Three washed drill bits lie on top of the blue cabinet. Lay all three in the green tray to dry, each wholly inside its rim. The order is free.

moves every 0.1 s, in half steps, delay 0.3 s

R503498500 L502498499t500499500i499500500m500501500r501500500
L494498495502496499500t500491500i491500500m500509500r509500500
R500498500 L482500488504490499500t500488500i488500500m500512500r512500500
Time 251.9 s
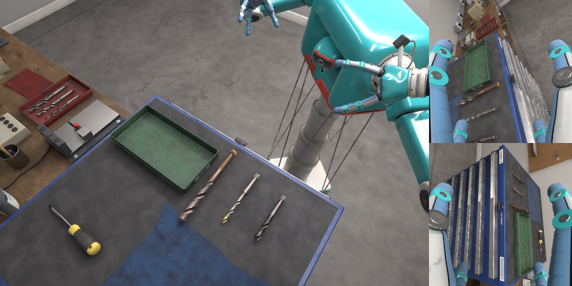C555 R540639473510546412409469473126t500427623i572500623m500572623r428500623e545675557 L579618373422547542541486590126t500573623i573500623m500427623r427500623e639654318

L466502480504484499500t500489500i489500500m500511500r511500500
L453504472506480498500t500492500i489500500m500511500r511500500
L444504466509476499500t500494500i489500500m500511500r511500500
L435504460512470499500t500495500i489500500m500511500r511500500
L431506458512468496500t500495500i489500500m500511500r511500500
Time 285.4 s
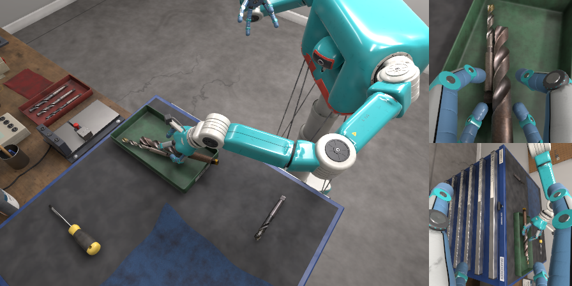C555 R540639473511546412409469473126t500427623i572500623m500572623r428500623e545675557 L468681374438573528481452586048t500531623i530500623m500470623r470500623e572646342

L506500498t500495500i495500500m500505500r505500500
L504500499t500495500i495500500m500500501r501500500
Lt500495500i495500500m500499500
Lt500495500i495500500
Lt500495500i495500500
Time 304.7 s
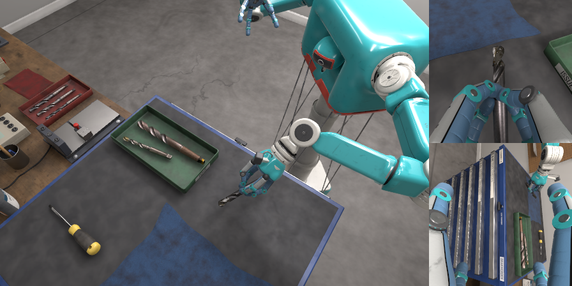C555 R540639473510546412409469473126t500427623i572500623m500572623r428500623e545675557 L518670333432564464427445540005t500501619i506500622m500483621r484500622e619633318

L438496534501536502500e458514510
L440494533501534502500
L440494533501534502500
L438496534501534502500
L438494534501534502500
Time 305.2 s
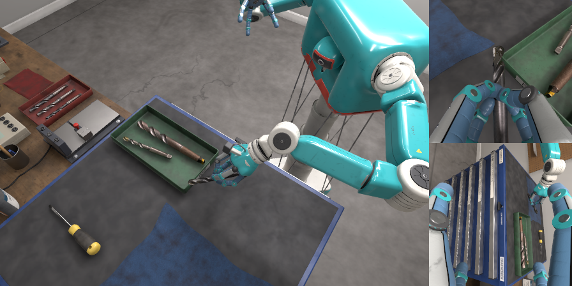C555 R540639473510546412409469473126t500427623i572500623m500572623r428500623e545675557 L500670343424564489444444561005t500501619i506500622m500483621r484500622e609639320

L438494534500534500500
L440496533500534500500
L442496532500532500500
L446496528501530502500
L453500524500526503500
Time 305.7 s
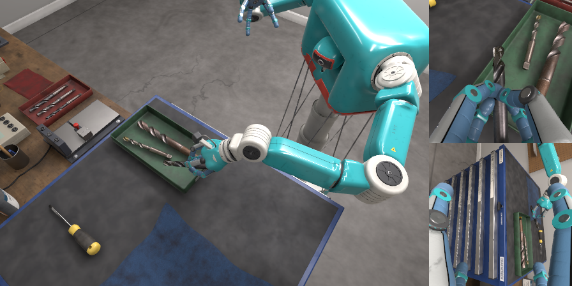C555 R540639473510546412409469473126t500427623i572500623m500572623r428500623e545675557 L482670353425564515466442575005t500501619i506500622m500483621r484500622e594644326

L464512518498520501500
L474524516500516500500
L489528508
L497522502
L502512499498500501500
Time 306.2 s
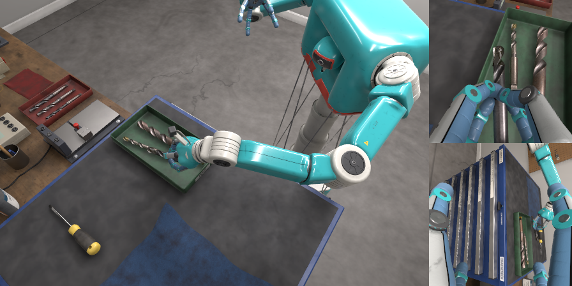C555 R540639473510546412409469473126t500427623i572500623m500572623r428500623e545675557 L470672360430564533485442580005t500501619i506500622m500483621r484500622e579647336

hold
hold
hold
hold
hold
L506494501
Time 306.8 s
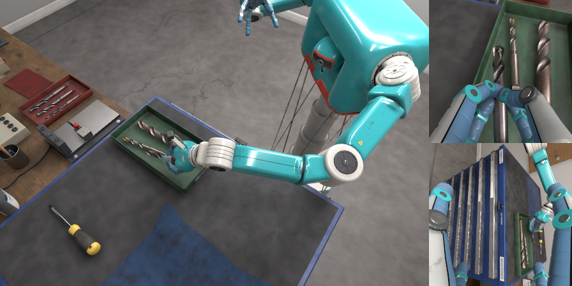C555 R540639473511546412409469473126t500427623i572500623m500572623r428500623e545675557 L467677362431563536488442580005t500501619i506500622m500483621r484500622e577650339

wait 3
L502498499
L502502499
L503506500499502498500
L503506500499502496500
L501506502
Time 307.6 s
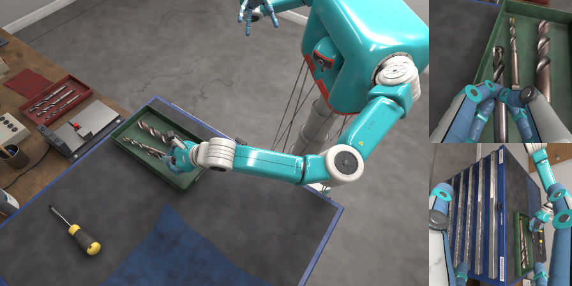C555 R540639473511546412409469473126t500427623i572500623m500572623r428500623e545675557 L468678361431563536488442580005t500501619i506500622m500483621r484500622e577650338

L501506502499502498500
L502508499
L502506499
L503508500
L503508500
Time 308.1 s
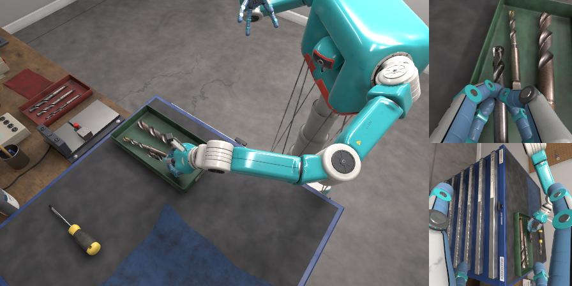C555 R540639473511546412409469473126t500427623i572500623m500572623r428500623e545675557 L468681362434565536488442581005t500501619i506500622m500483621r484500622e576651340

L503506500
L503506500
L503506500
L503508500
L503508500
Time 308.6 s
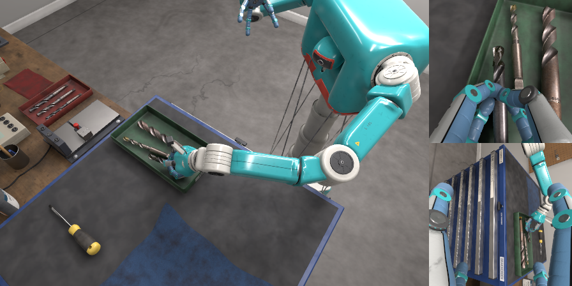C555 R540639473511546412409469473126t500427623i572500623m500572623r428500623e545675557 L468684361434565536488443581005t500501619i506500622m500483621r484500622e576653340

L503508500
L502506499
L502506499
L503510500
L503496500
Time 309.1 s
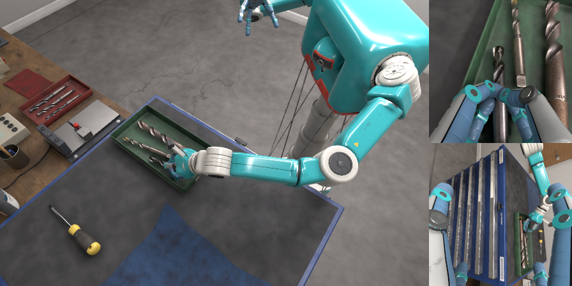C555 R540639473511546412409469473126t500427623i572500623m500572623r428500623e545675557 L468687361434565536488442581005t500501619i506500622m500483621r484500622e576654340

hold
L500496500
hold
hold
hold
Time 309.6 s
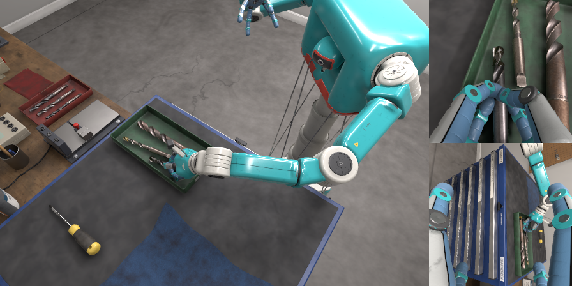C555 R540639473511546412409469473126t500427623i572500623m500572623r428500623e545675557 L468687361434565536488442581005t500501619i506500622m500483621r484500622e576654340

Lt500473472i460500449m500542458r541500456
L503494500t500488487i473500473m500530477r530500476
L503492500t500513501i501500495m500505497r503500496
L503490500t500527504i522500502m500489502r488500502
L503490500i522500503m500488502r486500502
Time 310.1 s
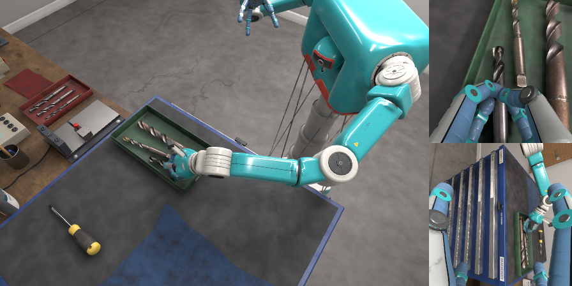C555 R540639473511546412409469473126t500427623i572500623m500572623r428500623e545675557 L468687361434565536488443581005t500501619i506500622m500483621r484500622e576654341

L503492500t500516503i518500503m500488502r486500502
Lm500494501r493500501
Lt500502500m500499500r499500500
hold
hold
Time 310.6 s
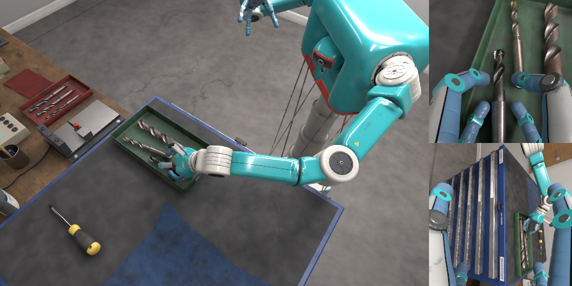C555 R540639473511546412409469473126t500427623i572500623m500572623r428500623e545675557 L468686361434565536488443581041t500526623i525500623m500472623r472500623e576654340

L503482500m500501500
L503464500
L506446501
L510436503500498500500
L527428508498496501500
L547428511498494501500
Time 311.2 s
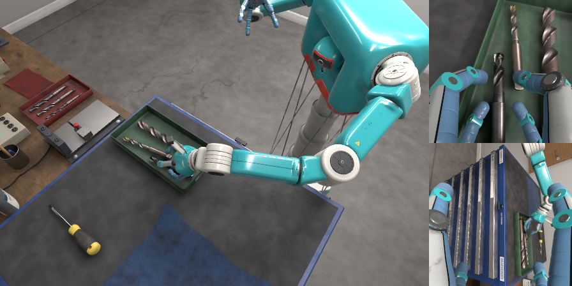C555 R540639473511546412409469473126t500427623i572500623m500572623r428500623e545675557 L468682361434565536488442581044t500528623i528500623m500471623r471500623e576652340

L565436515498490501500
L574448518497488502500
L572458518497490502500
L566462517497492502500
L558468516498492501500
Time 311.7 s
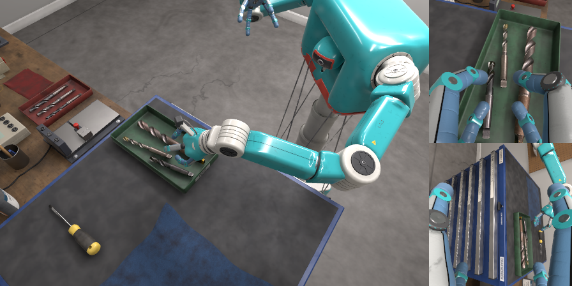C555 R540639473511546412409469473126t500427623i572500623m500572623r428500623e545675557 L477664363431565532484444581044t500528623i528500623m500471623r471500623e583643332

L548472512498494501500
L539478509498494501500
L532482507
L518488504500498500500
L507494503
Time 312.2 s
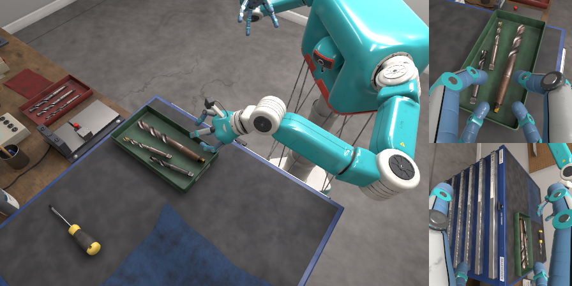C555 R540639473511546412409469473126t500427623i572500623m500572623r428500623e545675557 L493655367427565523478446581044t500528623i528500623m500471623r471500623e596636324

hold
hold
hold
hold
hold
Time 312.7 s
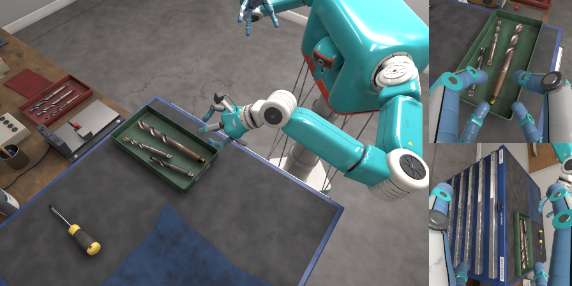C555 R540639473511546412409469473126t500427623i572500623m500572623r428500623e545675557 L497653368427564521476446581044t500528623i528500623m500471623r471500623e599634323

hold
hold
hold
hold
hold
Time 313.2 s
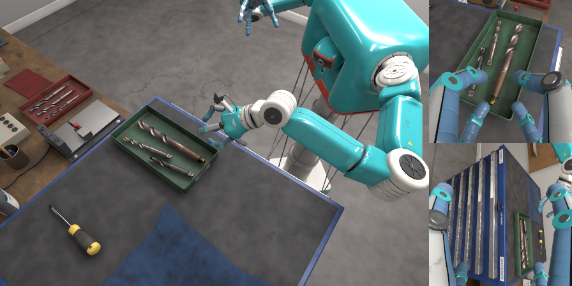C555 R540639473511546412409469473126t500427623i572500623m500572623r428500623e545675557 L497653368427564521476446581044t500528623i528500623m500471623r471500623e599634323

done
